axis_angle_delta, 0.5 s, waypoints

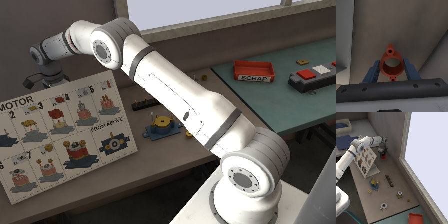R 776 43 61, 0 -1 -100, 100 1 0, 53. Camera -44 389 698, 50 -57 -65, -77 -64 -3

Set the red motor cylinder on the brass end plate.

position: -10.8 -14.8 5.6; rotation: 0.01 0.02 -1.00 12.7; gripper: 4.4
